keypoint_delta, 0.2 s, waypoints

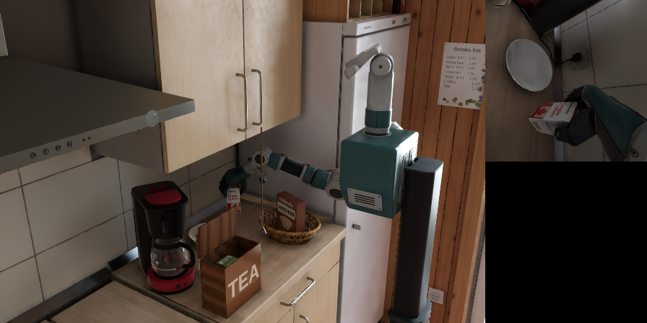R -56 831 1874, -10 88 46, -97 1 -24, 49, tips 15 16 124, 21 80 125, 4 80 125, -13 77 122, -28 84 109. Camera 985, -1 35 94, 100 2 0

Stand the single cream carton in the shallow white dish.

R492496479465500499500499490t499521496i499489498m500493499r500497500l500499500
